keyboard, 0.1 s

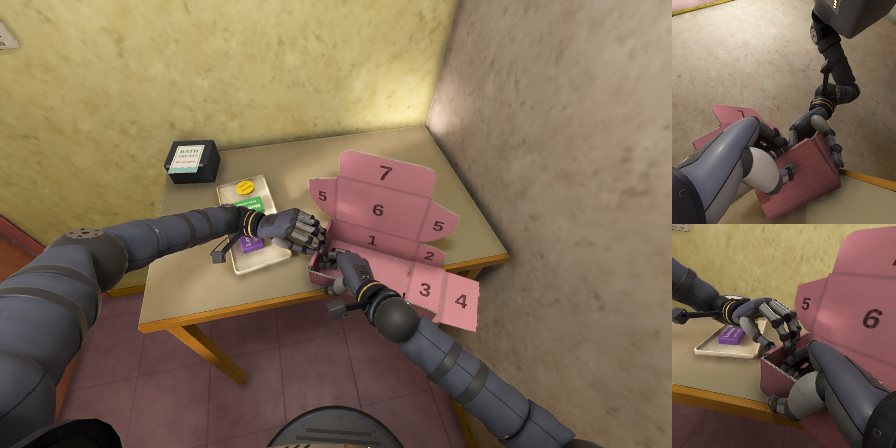R -23 614 327, -55 80 25, -5 -32 94, 36, tips 17 20 125, 20 72 125, 4 71 125, -13 68 121, -27 71 110. L -45 574 371, 81 53 -23, -51 85 14, 16, tips 15 -32 122, 21 -63 126, 4 -64 126, -13 -66 123, -27 -56 109. Base. Head 3 52. Camera 1443, 0 79 61, 100 0 0

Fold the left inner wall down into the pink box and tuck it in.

L> x15 thumb 0 -5 -2 index -1 3 -2 middle 0 2 -1
